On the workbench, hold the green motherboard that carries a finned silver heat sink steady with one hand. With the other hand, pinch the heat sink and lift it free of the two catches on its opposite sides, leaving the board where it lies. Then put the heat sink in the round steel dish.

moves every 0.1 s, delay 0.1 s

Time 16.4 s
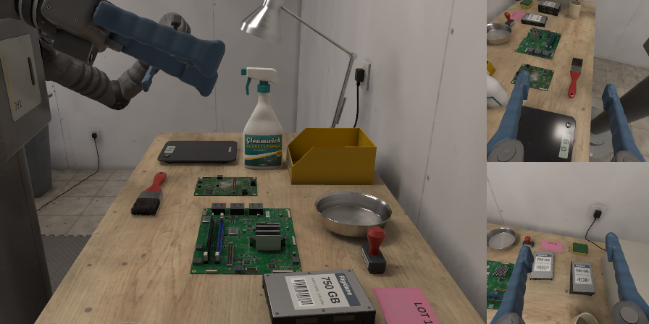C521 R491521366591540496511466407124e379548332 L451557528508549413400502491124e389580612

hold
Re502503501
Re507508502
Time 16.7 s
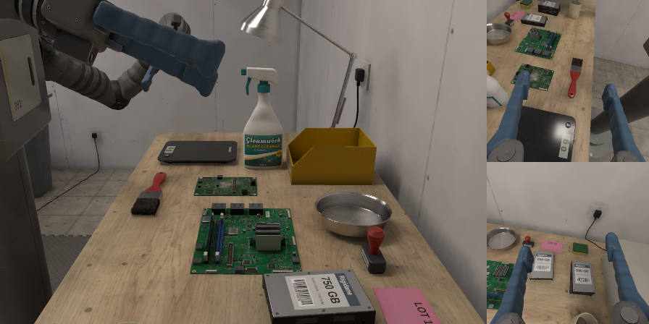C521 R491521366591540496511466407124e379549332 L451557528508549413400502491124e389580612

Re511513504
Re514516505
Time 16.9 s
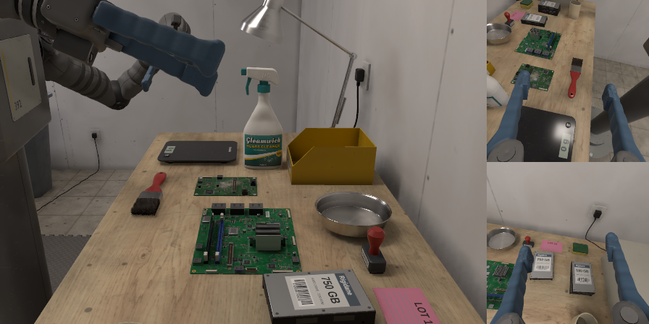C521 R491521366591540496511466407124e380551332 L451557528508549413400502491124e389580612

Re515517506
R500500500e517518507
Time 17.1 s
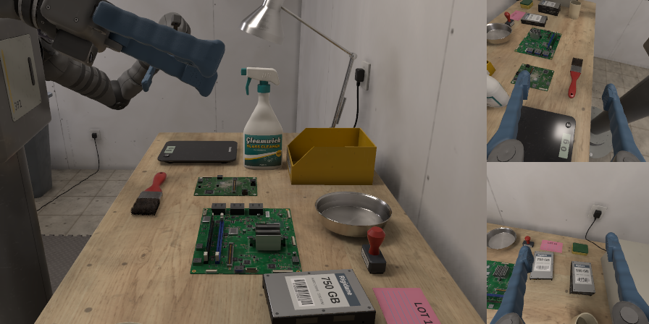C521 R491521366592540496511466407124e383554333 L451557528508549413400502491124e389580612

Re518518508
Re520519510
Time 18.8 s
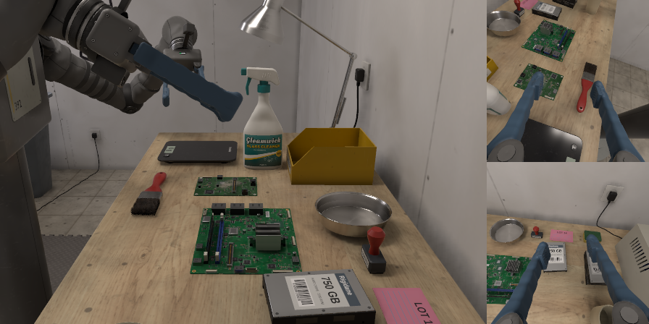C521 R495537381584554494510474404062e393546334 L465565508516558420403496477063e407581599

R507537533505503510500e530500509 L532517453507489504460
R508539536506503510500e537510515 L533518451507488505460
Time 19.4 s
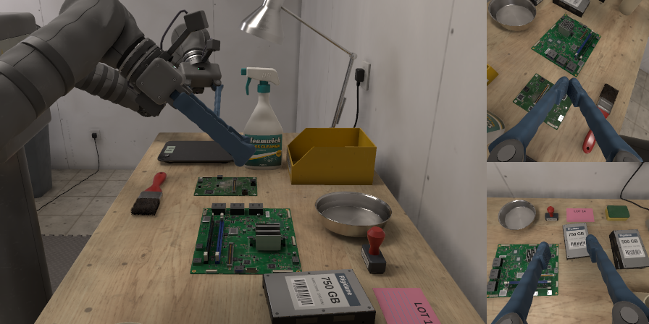C521 R499557399572569495508484402062e410548341 L482574482524570433410491458000e426577578

R509542536506504511500e531498517 L535522447508487504500e531478454
R509543536506504511500e530499518 L535523448508488504500e530468459
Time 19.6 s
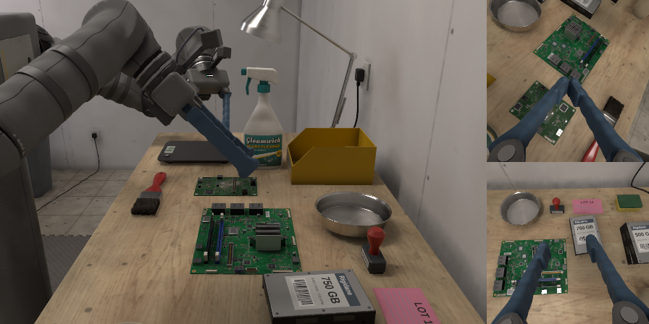C521 R501567407566575495505489401062e416548344 L490579471527575439414490449000e432574569

R509544535506503511500e528499518 L535524450508488504500e529462459
R510545533505503511500e527502520 L534525450507487505500e526462454
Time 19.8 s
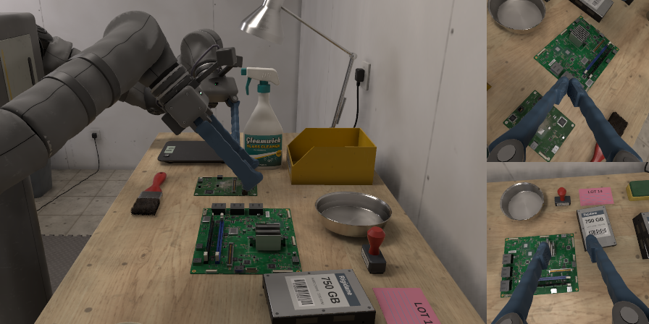C521 R502572412562578496504492400062e421548348 L494582464529578444417490445000e437568562

R511543529505504510500e524504520 L533526454507488505500e520469450
R512540525505503509500e521506518 L529526458507489504500e514476448
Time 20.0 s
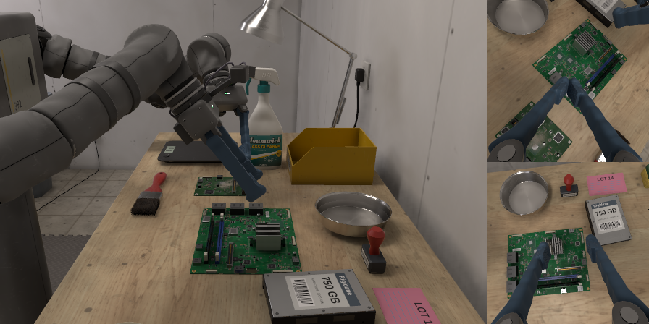C521 R504580417557582497503494400062e426548351 L500586456529581449422490439000e441561553

R511535518504503508500e515507515 L524525467506491503500e509481456
R510527511503502506500 L518522475504492502500e505486466
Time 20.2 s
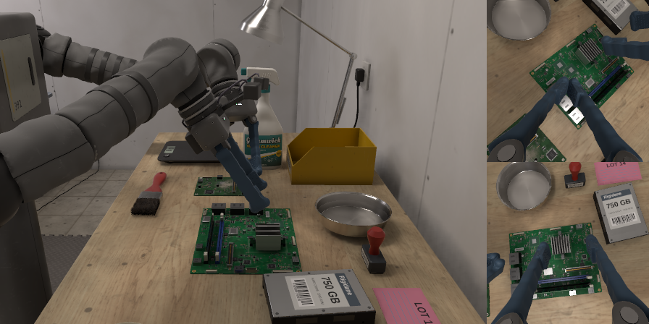C521 R506587421552585498501497400062e429549354 L505590449530584455426491434000e443558545

R507518506502501504500 L512516486
L505509493501497500500
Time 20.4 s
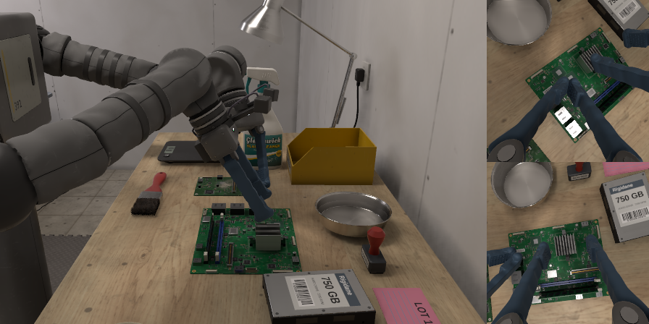C521 R508591423549587499499499400062e430550356 L508594445531585458429491430000e444556540

L502503498
R500501500501500500500
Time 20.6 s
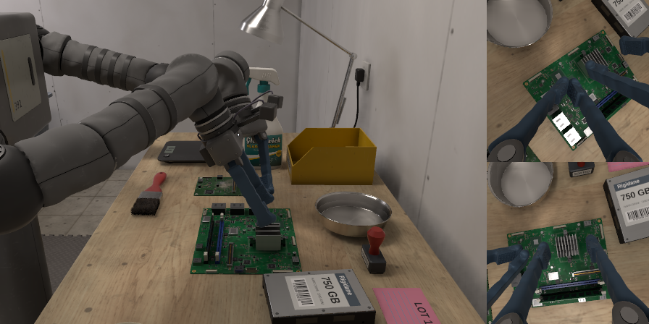C521 R508593423548588499499499400062e431551356 L509595444531586459430492429000e444556539

hold
hold
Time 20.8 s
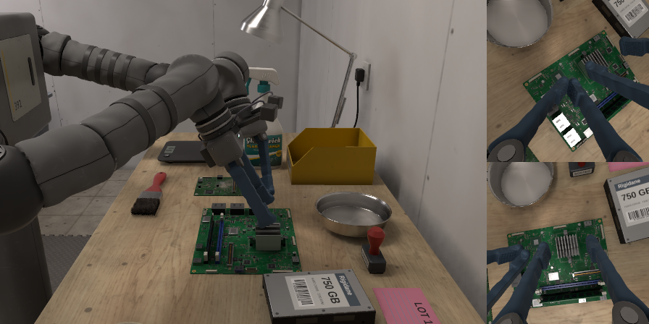C521 R508593423548588500499500400062e430551356 L509595444532586459430492429000e444556539

R501507501 L503514496
R502514501 L507527493
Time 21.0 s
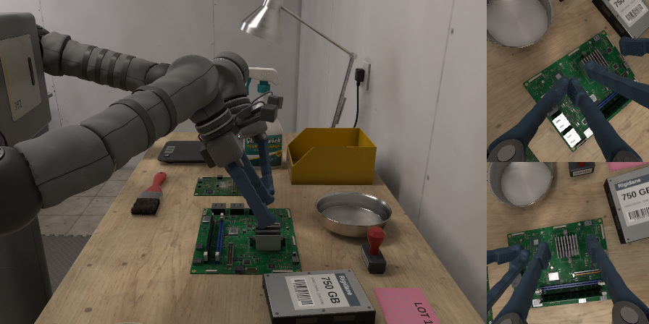C521 R508593423548588500499500400062e430551356 L509596444532586459430492429000e444556539

R503523501 L507534492
R504527501 L505532495
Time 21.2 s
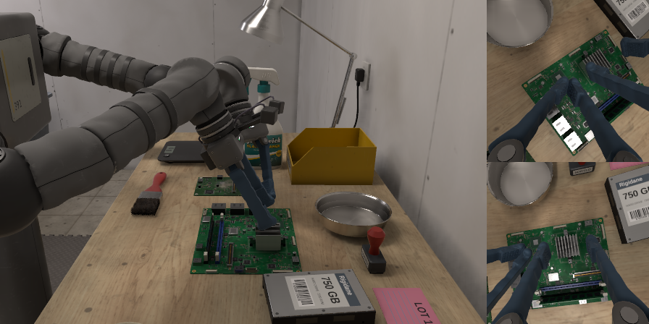C521 R509597424548588500499500400062e430553356 L510602442531586459430492429000e443559536

R504526501 L502524498
R505523501 L501518499
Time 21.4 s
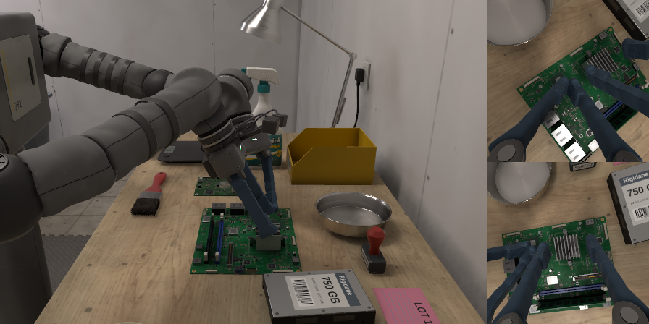C521 R509601424548588500499500400062e430555357 L511606442531586459430492429000e442561536

R504518500 L500513499e499502500
R503513500 L500511500e500499501
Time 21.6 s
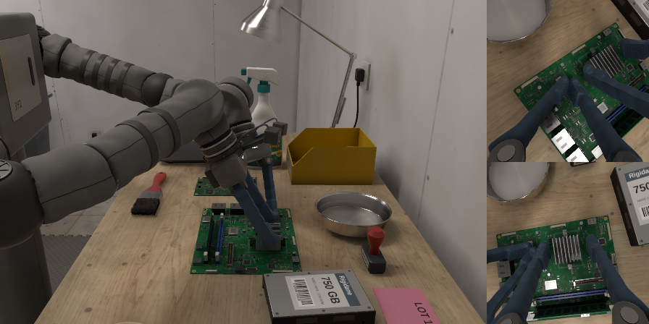C521 R510604424548588500499500400062e430557357 L511609441532586459430492429000e442562535

R503508499 L499511500e500499501
hold
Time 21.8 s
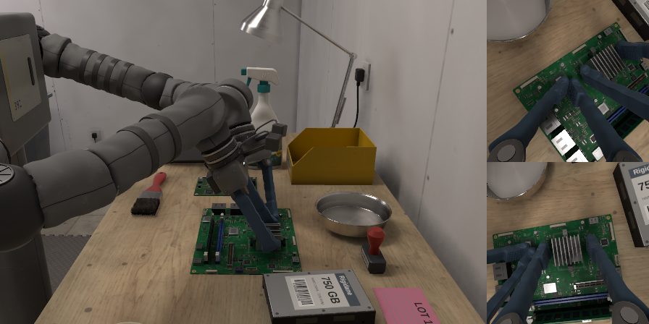C521 R511606424548588500499500400062e430558358 L511609441532585459430492429000e442561536

hold
R500500500500500500460
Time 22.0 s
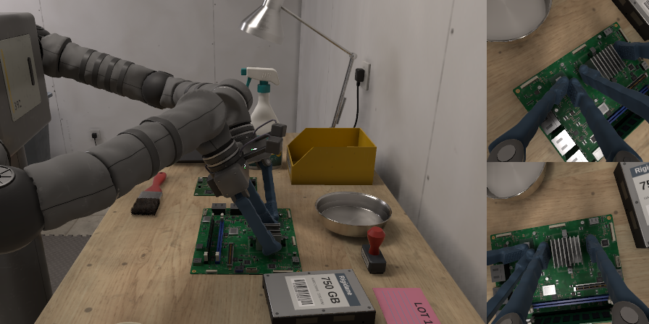C521 R511607424548588500499500400062e430558358 L511609441532585459430493429000e442560536

R500500500500500500460
R500500500500500500460
hold
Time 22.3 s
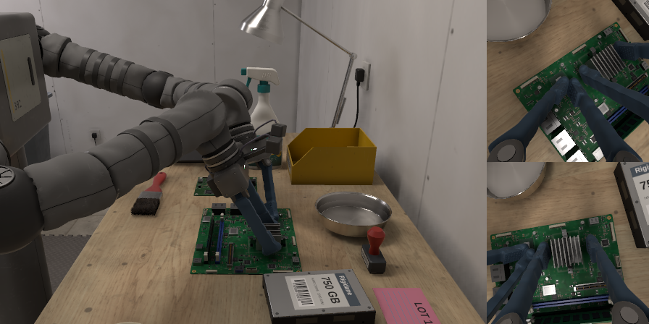C521 R511607424548588500499500400062e430558358 L511609441532585459430493429000e442560536

hold
R501501500500500500460
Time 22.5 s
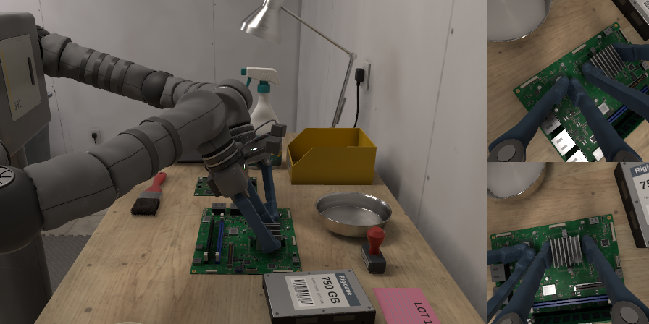C521 R511607424548588500499500400044e430558358 L511609441532585459429493429000e442560536

R501500499500500500490 L500511501
R501500500500500500490
R501500500500500500490
hold
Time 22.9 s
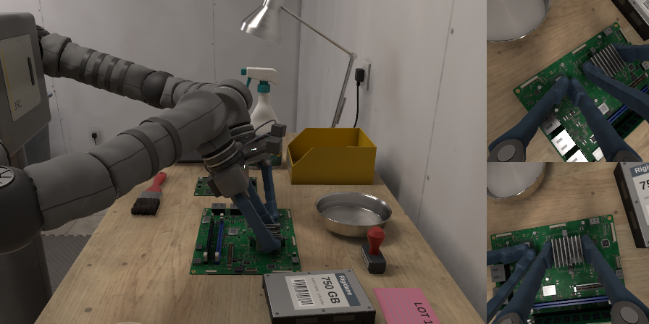C521 R511607424548588500499500400044e430558358 L511609441532585459430493429000e442560536

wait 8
R501501497
R501500494
R501500491
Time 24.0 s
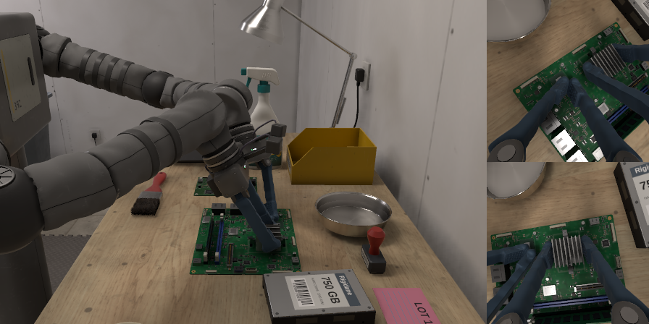C521 R511607424548588500499500400044e429558357 L511609441532585459430493429000e442560536

R501500491
R501500492
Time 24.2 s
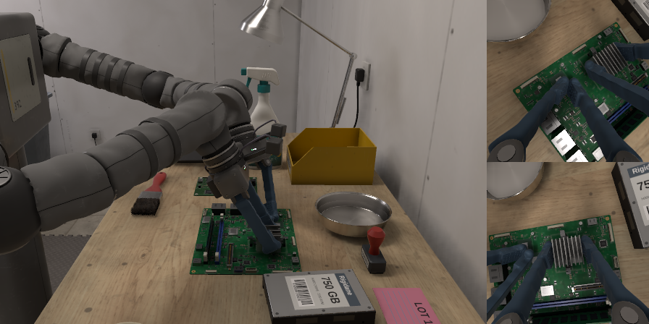C521 R511607422548588500499500400044e428557356 L511609441532585459430493429000e442560536

R500500493
R500496495
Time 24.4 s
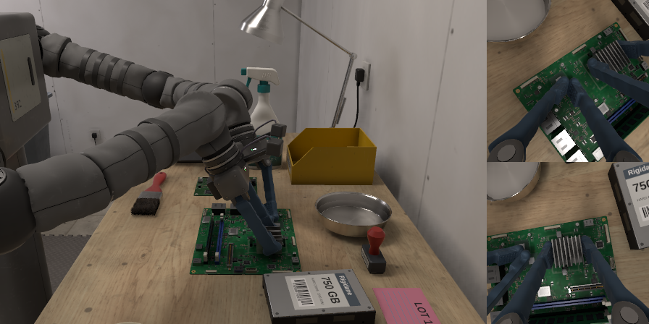C521 R511607421548588500499500400044e428557356 L511609441532585459430493429000e442560536

R500492497
R501485498
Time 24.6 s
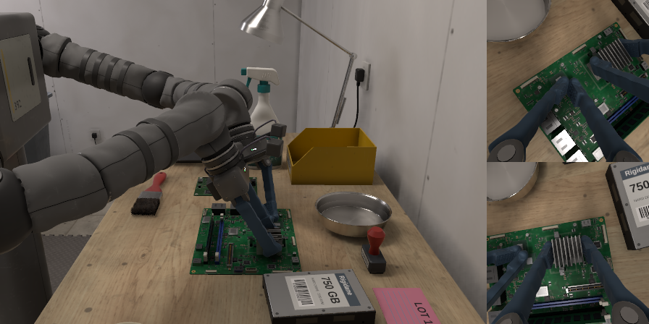C521 R511606420548588500499500400044e427557355 L511609441532585459430493429000e442560536

R501479499
R501473500
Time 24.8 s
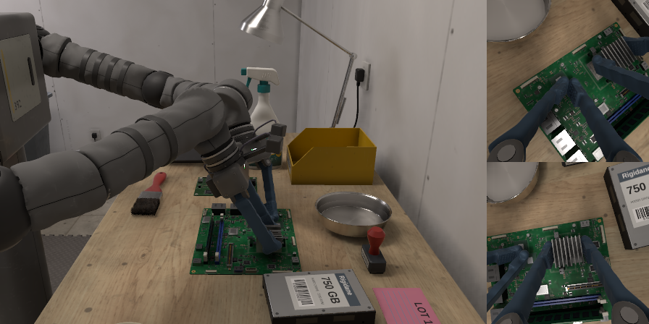C521 R511603420548588500499500400044e428555355 L511609441532585459430493429000e442560536

R500471500
R500478500
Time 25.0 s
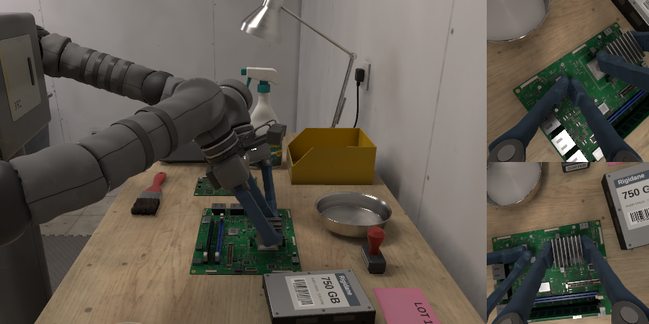C521 R511599420548588500499500400044e429553355 L511609441532585459430493429000e442560536

hold
hold
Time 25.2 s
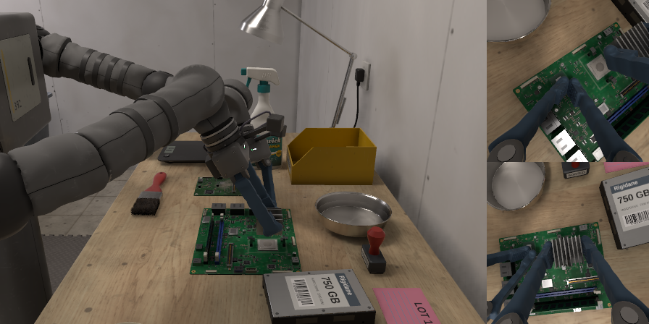C521 R511595420548588500499500400044e429552355 L511609441532585459430493429000e442560536

hold
hold
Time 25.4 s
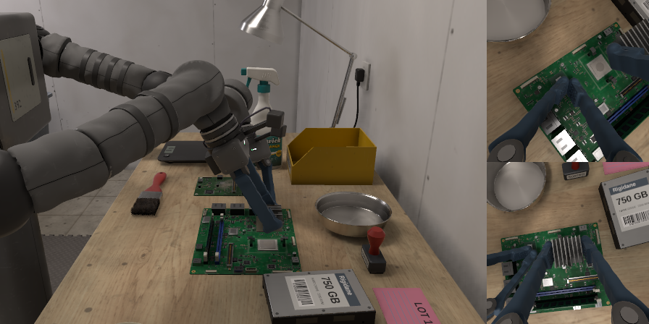C521 R511594420548588500499500400044e429551355 L511609441532585459430493429000e442560536

R512494506500499500500 L500504501
R524488512500498500500 L500496502
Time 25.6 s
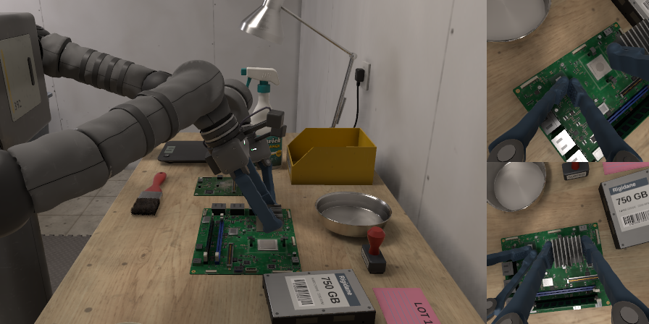C521 R512594420548588500499500400044e430551355 L511609441532585459430493429000e442560536

R538484520500497500500e528490526 L498484505
R546484525500496500500e533486532 L496471510500500501540
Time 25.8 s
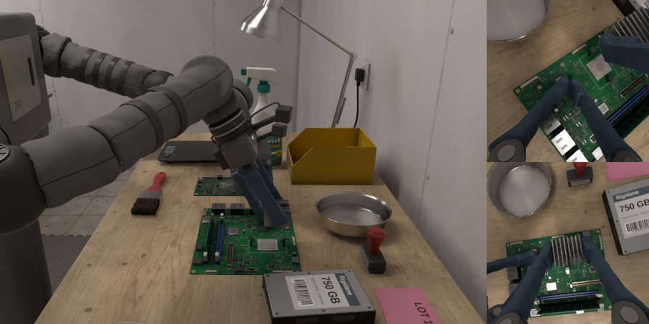C521 R517592423547588501501500400044e434550359 L511608442532586459430492429000e443559537

R552487527500496499500e535486538 L493459519500500500540
R555492528500496499500e534484541 L490455528500500500540
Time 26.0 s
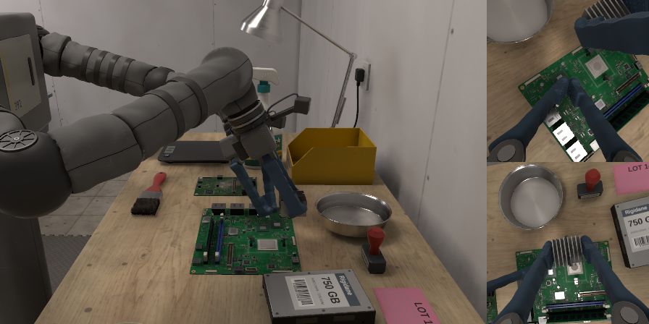C521 R526589428547588502503500400044e440547366 L510601444532586459430492429000e444556540

R556498529500496499500e532488544 L487454536500500500540
R555502529500496499500 L485455539500500501540
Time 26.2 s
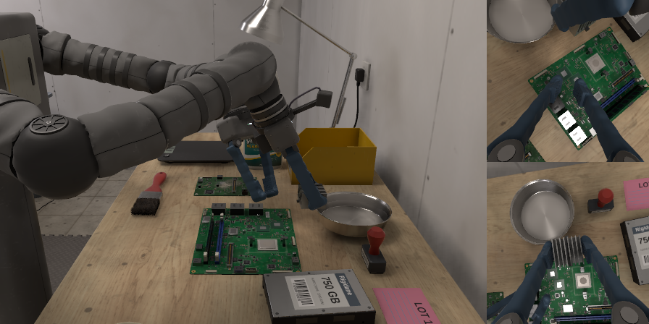C521 R536588432547588503506500400044e446545373 L508593450532585459430492429041e444553547

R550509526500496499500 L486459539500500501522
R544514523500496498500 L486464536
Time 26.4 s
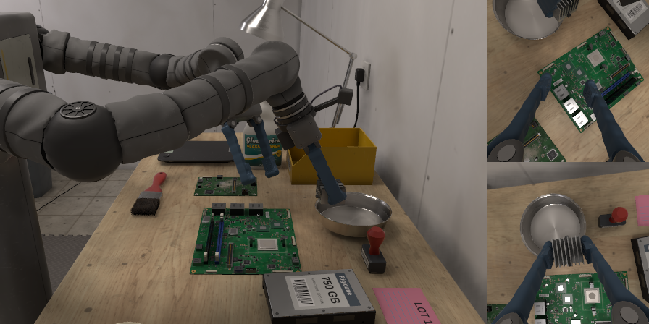C521 R545589437546588504508500400044e451544382 L505586457532585459430492429063e444549554

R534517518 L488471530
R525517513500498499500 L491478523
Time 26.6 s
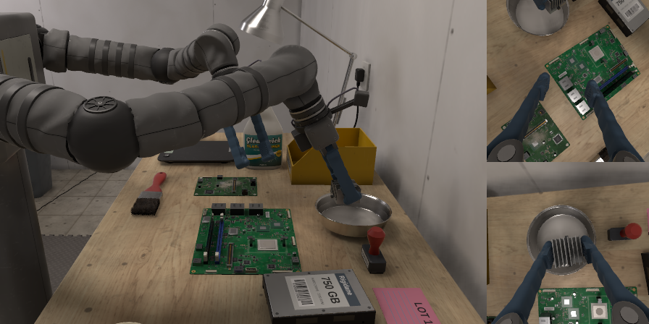C521 R551592441547588505510500401044e454545389 L503580462532585459430492429063e444547560

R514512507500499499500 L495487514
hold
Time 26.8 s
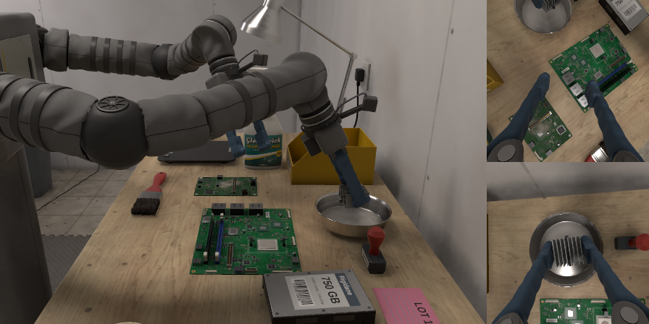C521 R555595443547588505511500401034e455546393 L502577466532586459430492429063e443545563

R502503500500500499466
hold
